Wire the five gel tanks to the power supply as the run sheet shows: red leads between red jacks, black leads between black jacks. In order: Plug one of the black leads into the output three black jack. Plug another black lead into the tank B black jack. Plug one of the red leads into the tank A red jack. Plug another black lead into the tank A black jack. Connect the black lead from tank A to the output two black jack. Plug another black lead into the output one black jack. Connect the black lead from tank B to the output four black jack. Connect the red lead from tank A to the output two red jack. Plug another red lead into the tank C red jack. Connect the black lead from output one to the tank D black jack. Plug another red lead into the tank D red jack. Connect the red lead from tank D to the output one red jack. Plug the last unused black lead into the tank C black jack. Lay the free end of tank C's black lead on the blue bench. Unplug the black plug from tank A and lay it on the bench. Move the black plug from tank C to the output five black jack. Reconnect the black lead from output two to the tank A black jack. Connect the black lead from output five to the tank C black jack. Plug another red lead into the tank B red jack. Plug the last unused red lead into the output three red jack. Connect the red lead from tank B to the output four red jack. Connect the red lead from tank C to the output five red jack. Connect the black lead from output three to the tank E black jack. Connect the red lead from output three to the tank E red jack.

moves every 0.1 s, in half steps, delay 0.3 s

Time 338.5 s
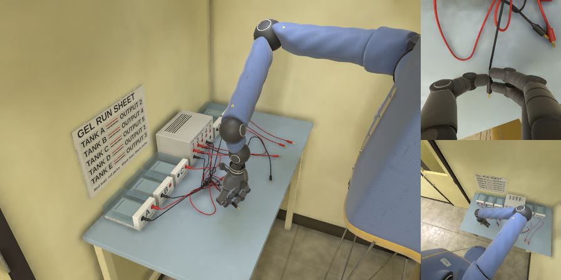C534 R513745500491599511579500562000t500486660i515506660m485511660e553601575

R509496486
hold
R507496487
R507496487
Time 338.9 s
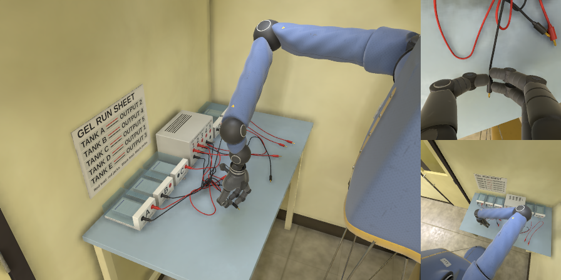C534 R514745499491599511579500562000t500486660i515506661m485512660e553601575

R507496487
hold
R505498487
R507496487
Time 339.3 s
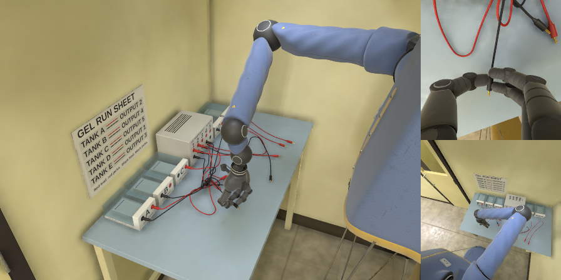C534 R515745498491599511579500562000t500486659i515505660m485512661e553602575

R507496487
R507496487
R507496485
R507496485
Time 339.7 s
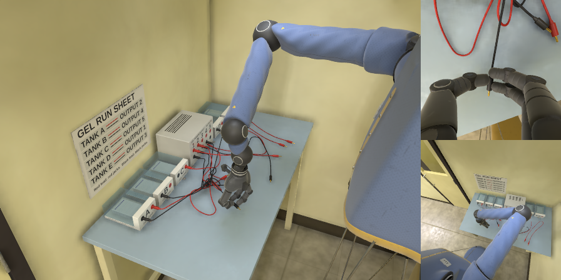C534 R515745498491599511579500562000t500486659i515505660m485512661e553602575

R507498487
R509498487
R509496486
R500498498
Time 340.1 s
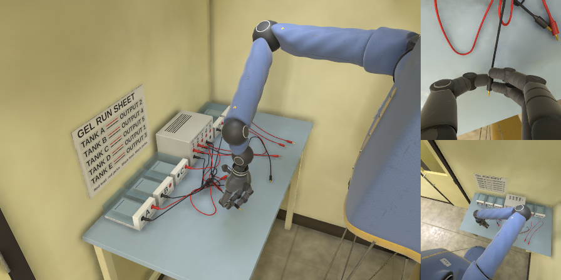C534 R516745497491599511579500562000t500486659i515505660m485512661e552602574

R498498498
hold
R502496490
hold
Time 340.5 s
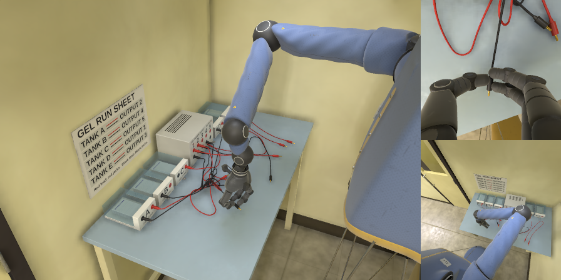C534 R516745498491599511579500562000t500486659i515505660m485512661e553602575

hold
R489498504
R474498517500502500500
R468498524500508500500
R466500528500510500500
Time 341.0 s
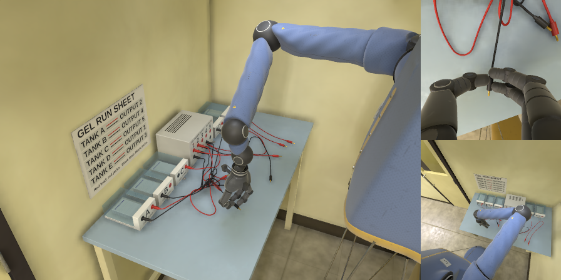C534 R516745497491599511579500562000t500486659i515505660m485512661e553602574

R463500531500510500500
R463502533500512500500t500505497i500498499m500495498
R465506532500512500500
R466510528502508502500
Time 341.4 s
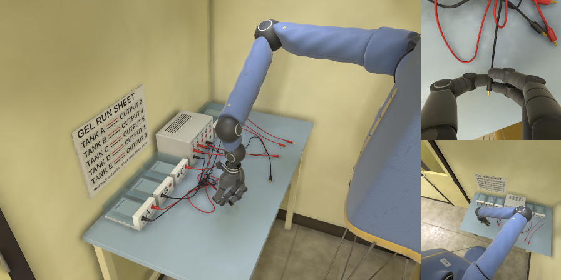C534 R509745503492599511581500558000t500486659i515504660m485512661e554602576

R469510522502506502500e498504498
R476510516
R488506508
R498500502
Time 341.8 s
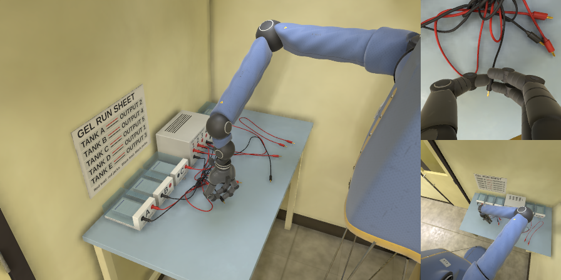C534 R501747510493599512586500552000t500487659i515503659m485512661e555603577

hold
Rt500505497i500499499
hold
Rm500494497
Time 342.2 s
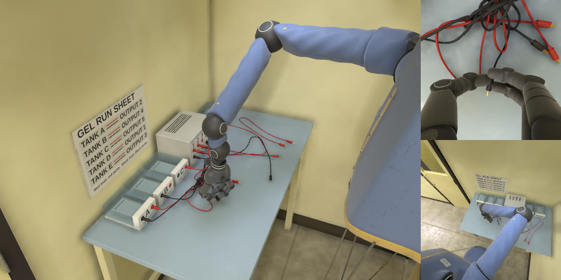C534 R498749513493599512586500550000t500487659i515503659m485512661e555603577

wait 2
R516502499496490497500t500506497
R533508501491478494500i500499500
R536514503486466491500t500506496i500498499
R532518504484462489500m500493496
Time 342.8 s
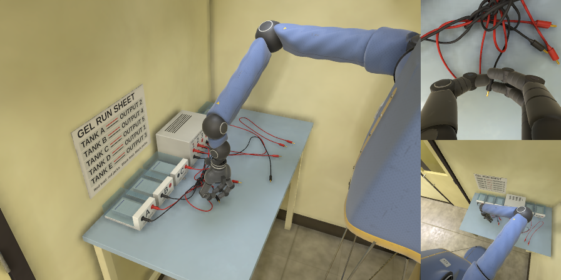C534 R498749513493599512586500550000t500487659i515502658m485512661e555603577

R518518500490474490500
R506516499495488495500
R501508496
R500500498
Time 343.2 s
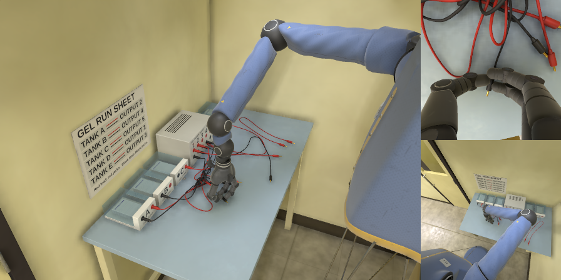C534 R505752514498600502572500569000t500487659i515502658m485513661e561604582

hold
hold
hold
hold
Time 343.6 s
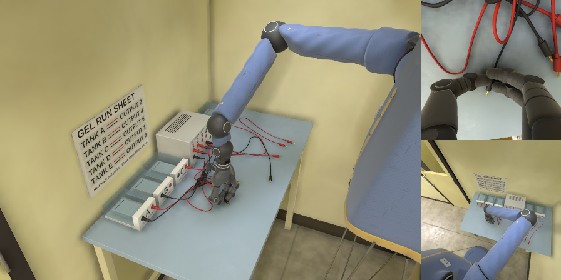C534 R506755514500600500569500573000t500487659i515501658m485512661e562605582

Rt500505497i500501500m500494497
Rt500500498i500507501m500499498
Rt500494500i500511501m500505499
Rt500492501i500511502m500506500
Rt500493500i500514502m500507500
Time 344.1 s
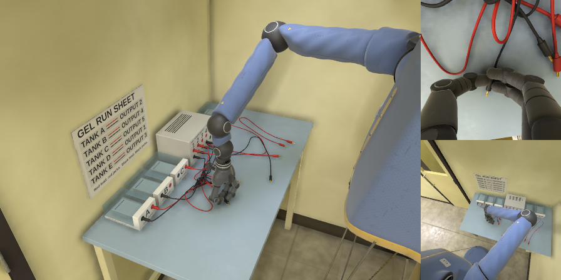C534 R506755514500600500569500573000t500487659i515502658m485512661e562605582

Rt500497500i500513502m500503500
Ri500512502
hold
R500490498500502500500
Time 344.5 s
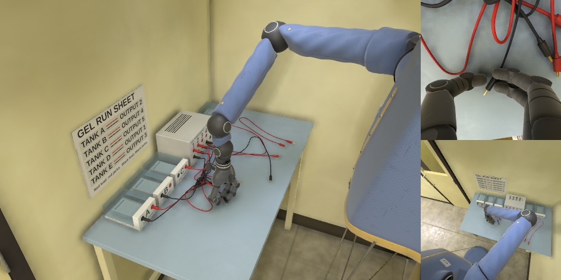C534 R506755514500600500569500573013t500480659i515513659m485518660e562605582

R500474500500504500500
R498460502502510500500i500501500
R497456504502516500500i500498500
R497466505500516500500i500495500e505480505
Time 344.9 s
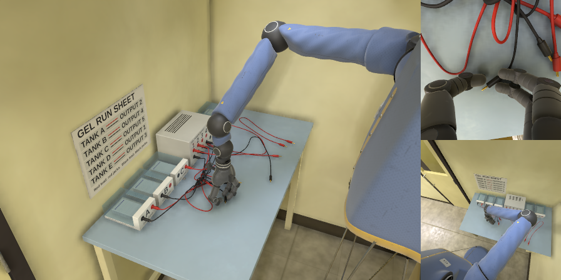C534 R506754514500600500569500572019t500480659i515524660m485519660e562605582

R496488507500510498500e502492502
R497502504i500496499
hold
hold
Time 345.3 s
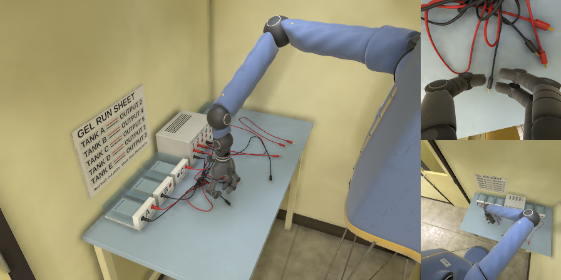C534 R505746515499600500576500565019t500480659i515523661m485519660e563599584

hold
hold
hold
R508516489500506502500
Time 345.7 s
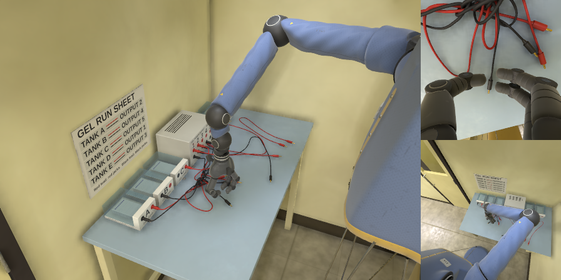C534 R504747516500600500577499564017t500480659i515519660m485519660e563600584

R516534481500510502500
R515536485
R506530491500502500500
R503516495
hold
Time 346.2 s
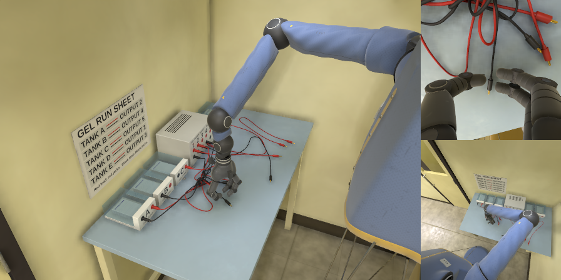C534 R506751514500600500579500561017t500480659i515519660m485519660e563603583

hold
hold
R500498498
hold
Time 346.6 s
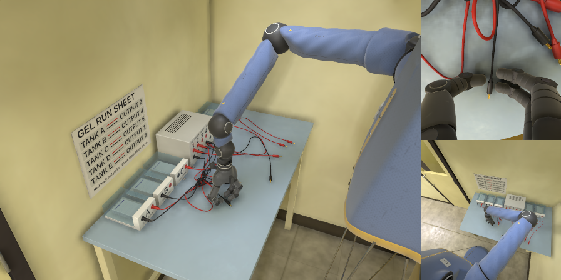C534 R507755514500600500580500560017t500480659i515519660m485519660e563607583

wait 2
Rt500504500i500495500m500495500
hold
Rt500504500i500495500m500495500
Rt500504500i500495500m500495500
Rt500504500i500495500m500495500
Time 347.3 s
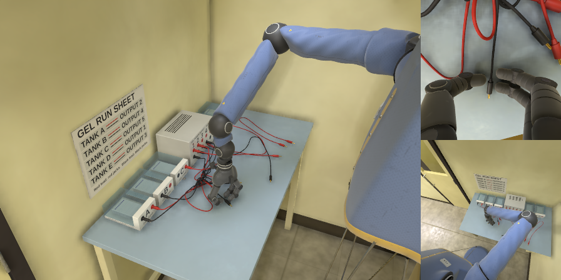C534 R507755514500600500580500560015t500480659i515518660m485518660e563607583

Rt500504500i500495500m500495500
Rt500499499i500495500m500501500
Rt500502498i500499499m500498499
Rt500505497i500498498m500496498
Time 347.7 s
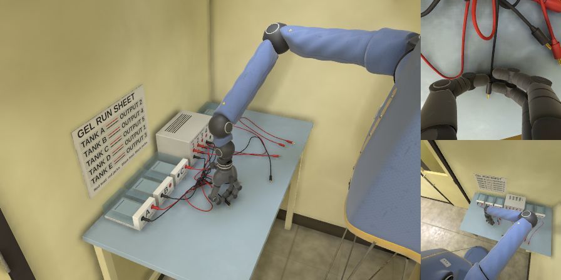C534 R507755514500600500580500560004t500486659i515511660m485512660e563607583

Rt500507497i500497498m500494498
R501490496
R501476496
R500462498m500494498
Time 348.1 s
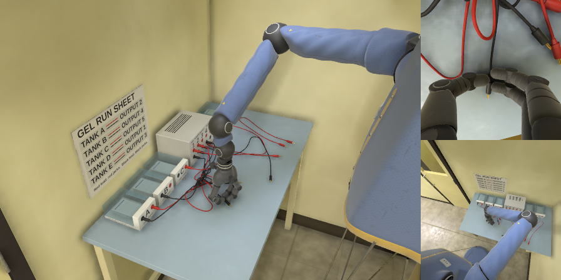C534 R507755514500600500580500560002t500486659i515509659m485511660e563607583

R500456498t500506496
R500464498
R500482498
hold
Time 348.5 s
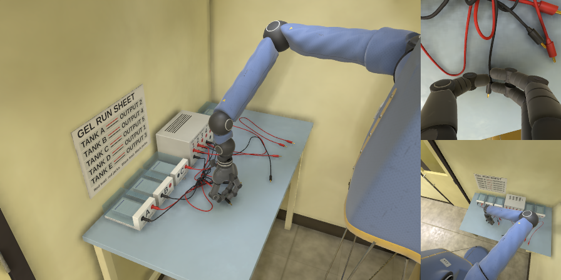C534 R507751513500600500580500560000t500486659i515507659m485511660e564604584

hold
hold
R485482501500502500500e495486497
R470468506500508500500
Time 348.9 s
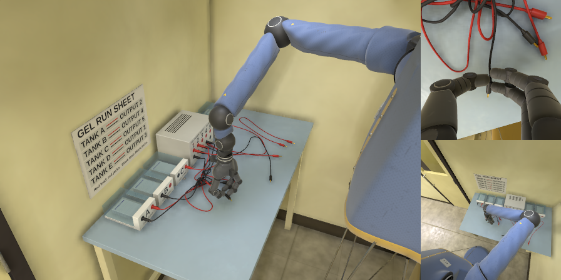C534 R507746513500600500580500560000t500486659i515507659m485511660e564601584

R464464507500530500500
R468468508500552498500
R471472510498562498500
R474478509498564500500
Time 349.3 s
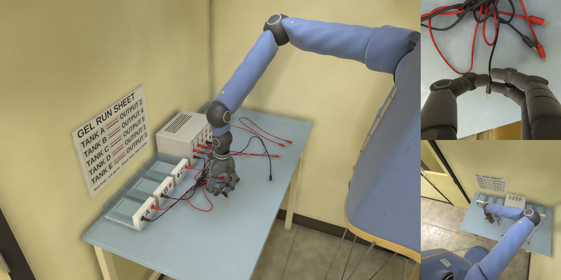C534 R504743515500600500582500558000t500486659i515507659m485511660e563598584

R476482507498564500500e505510503
R476482507500564500500
R476484509500562500500
R478488510500562502500
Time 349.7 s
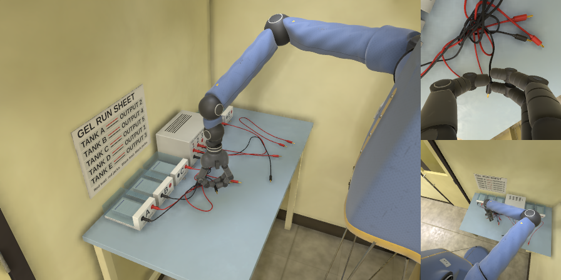C534 R497737517500600498599500517000t500486659i515507659m485511660e565599585

R478490510500564502500
R480492510498564502500
R479494512498564502500e507516504
R479496514500564502500
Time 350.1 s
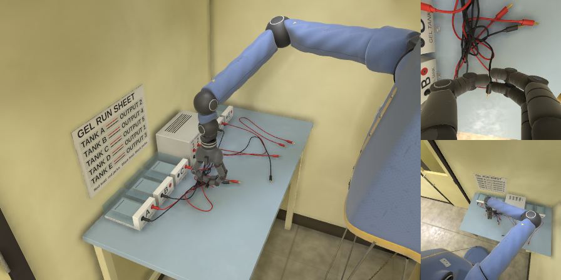C534 R491734520499600498595500468000t500486659i515507659m485511660e566602586

R479498512500562502500
R479500512500564502500
R479502514500564502500
R479504514500562502500
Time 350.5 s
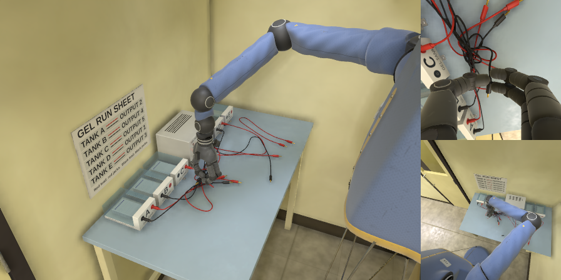C534 R486734523497600497568500427000t500486659i515507659m485511660e568605586

R480506516502564502500e499520496
R480510518502564502500e495520493
R480516518502564502500e499526494
R479520520502560502500
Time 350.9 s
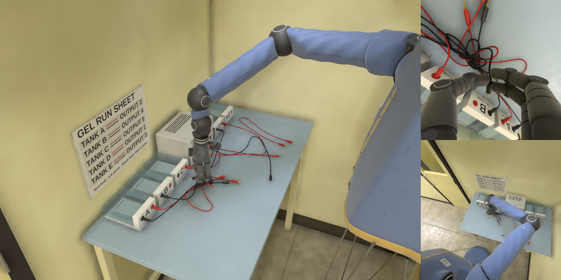C534 R481735526495600498525500403000t500486659i515507659m485511660e569611586

R474526525502544502500
R473534523500528502500
R474530515
R482520509
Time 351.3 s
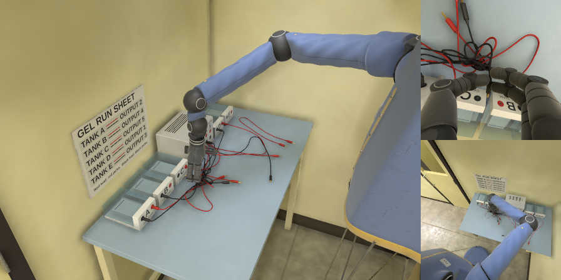C534 R476738532493600502476500403000t500486659i515507659m485511660e568616585

R493510503502500500500
hold
hold
hold
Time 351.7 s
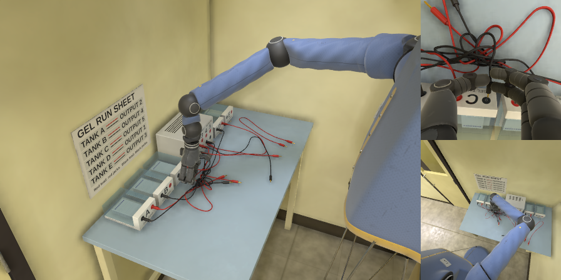C534 R471745536493600502464500407000t500486659i515507659m485511660e566621582

hold
R498498498
R496496499500502502500
R493494503
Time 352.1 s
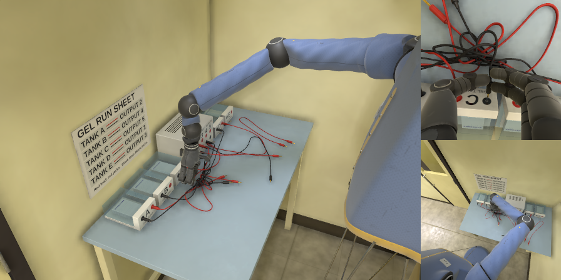C534 R471746536493600503464500407000t500486659i515507659m485511660e566621582

R493494505
R491496502
R489498502
R489498502
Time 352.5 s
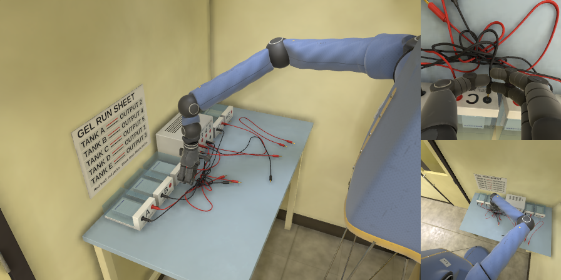C534 R470746537492600503463500407000t500486659i515507659m485511660e566621582

R491498502
R491496502
R489496502
R487496503
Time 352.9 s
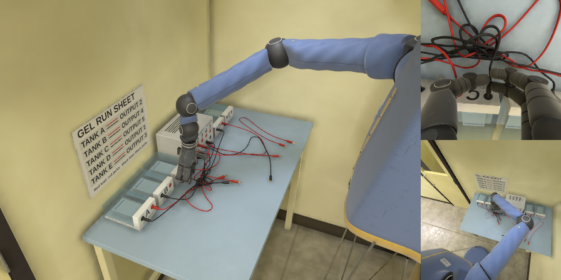C534 R468746538493600503463500407000t500486659i515507659m485511660e565621581

R487498503
R487496503
R485496505
R482496507
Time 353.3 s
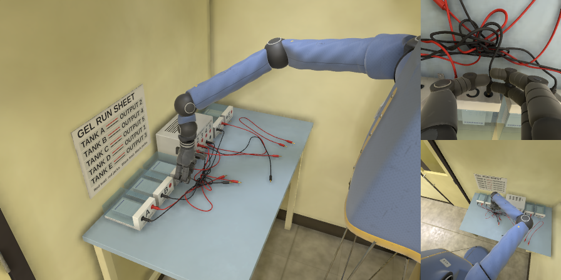C534 R466746539493600502463500407000t500486659i515507659m485511660e564621580

hold
R494496501
R498496500
R503496496
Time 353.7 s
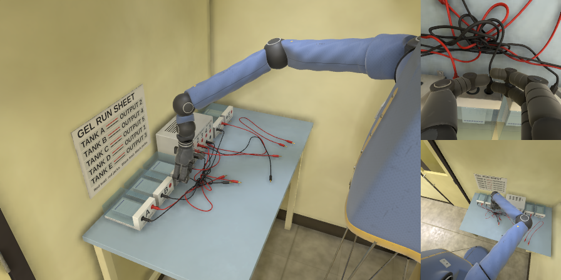C534 R464746540493600502463500407000t500486659i515507659m485511661e563621579

R505496497
hold
hold
R503496496502500500500
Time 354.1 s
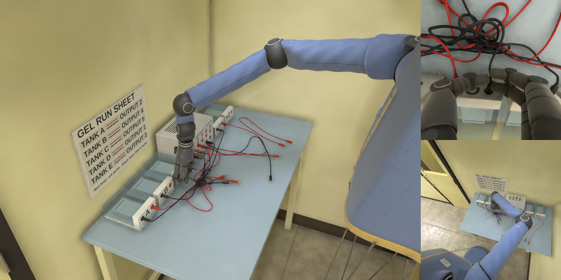C534 R464746539492600503463500407000t500486659i515507659m485511661e563621580

Rt500502497i500502500m500498498
Rt500496499i500508501m500504499
Rt500493500i500511501m500508499
Rt500493501i500510501m500508500
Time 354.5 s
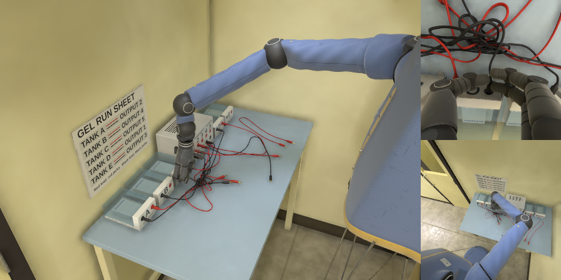C534 R465746539492600503463500407000t500486659i515507659m485511661e563621580

Rt500496500m500505500
Ri500502500
hold
R501490496
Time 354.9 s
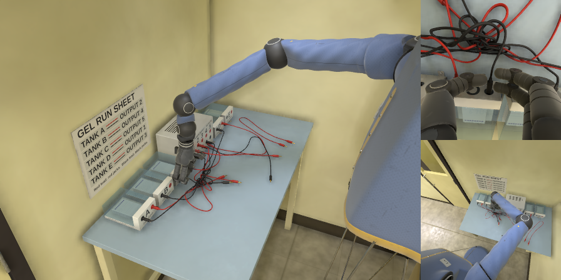C534 R465746539492600503463500407014t500480659i515517660m485517660e563621580

R505468495t500501500
R516442493499510496500
R531424490495532483500e482446498
R546426485492552472500e460418486
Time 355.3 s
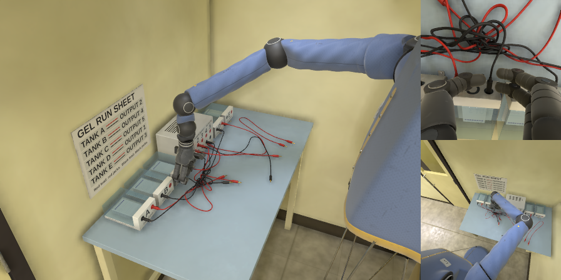C534 R465744539492600503463500407018t500479658i515519660m485519660e563621580

R561454482485564464500e462420484
R573486482479570461500e481440492
R577510485475574464500e508480510
R576524487472574470500e537514530
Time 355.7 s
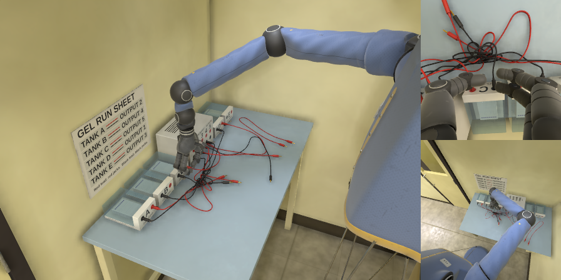C534 R473730537506600498438502421017t500480658i515519660m485519660e561609581

R584532487467572473500e576542548
R589534484466566479500e606570561
R585532483472550486500
R573530480481530492500e590568539
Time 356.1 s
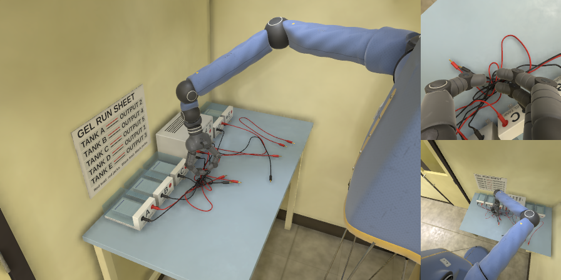C534 R490733533522593471407510464017t500480658i515519660m485519660e564602584

R546528485491514496500e554550517
R522526490
R507514495
hold
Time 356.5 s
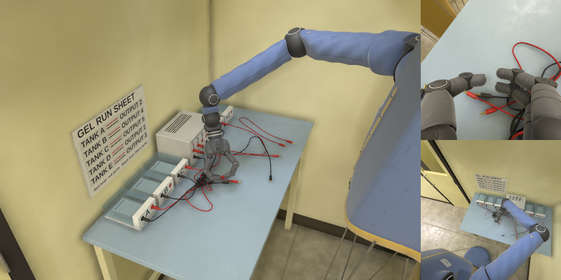C534 R507740529517585450401515493017t500480658i515519660m485519660e586615596

hold
hold
hold
hold
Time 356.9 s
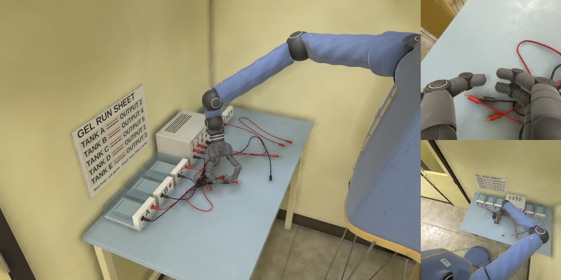C534 R509744528517584449401516493017t500480658i515519660m485519660e589619596

R503500505
R507504514
R510504518
R510504518
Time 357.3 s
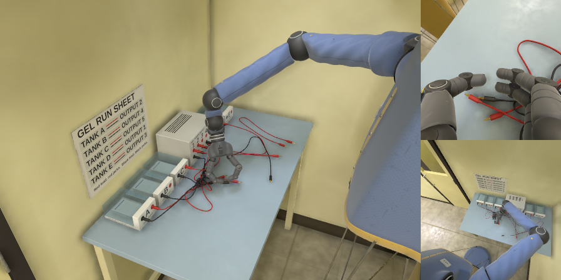C534 R509743529517584449401516493017t500480658i515519660m485519660e590619596

R510504518
R510506518
R510506518
R510506518
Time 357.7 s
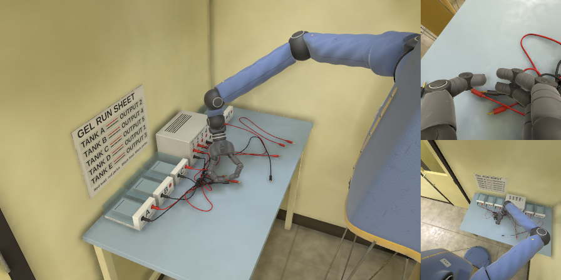C534 R511745533517584449401516493017t500480658i515519660m485519660e592619597

R508510512502502500500
R505516503
R501518494500500502500
R501516486
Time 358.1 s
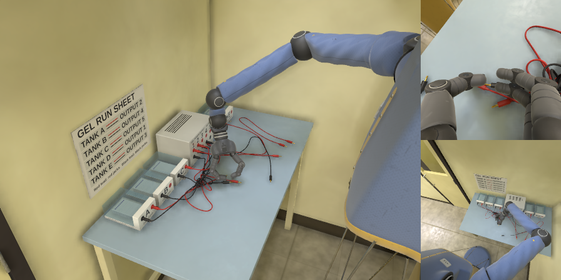C534 R513747538517584449401516494017t500480658i515519660m485519660e594620598

R502510480
R503508476m500501502e491508494
R504506472m500503504e489508494
R504504470e491508494
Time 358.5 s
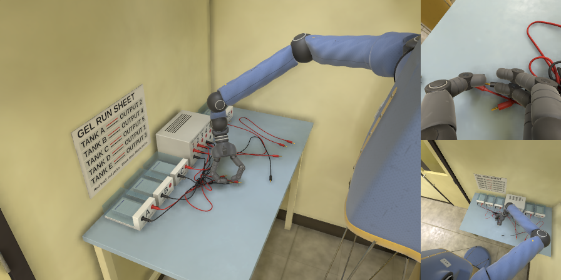C534 R513751537516584449401515494016t500480658i515519660m485517657e594622598

R504504470m500506506
R502500472
R501496474
R501496474m500501500
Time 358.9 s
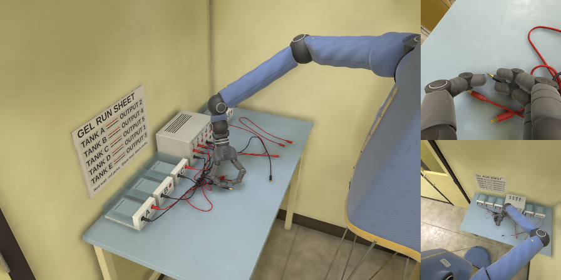C534 R514752531516585449401515494016t500480658i515519660m485518660e593623597

R502488482
R502480492m500499499
R500484498m500499499
Rm500499499
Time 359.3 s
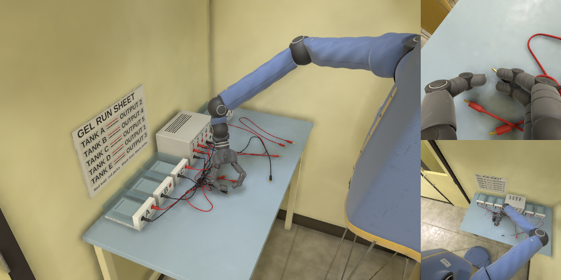C534 R513752526516584449401515494017t500480658i515519660m485521662e593624597

Rm500499499
hold
hold
hold
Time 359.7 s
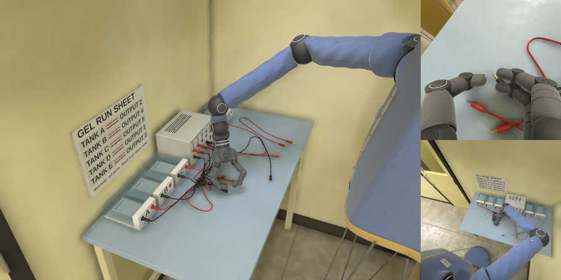C534 R514749526516584449401515494017t500480658i515519660m485520661e593623597

hold
R498486498504480501500
R497476495505458503500
R493476494507440504500e400450459
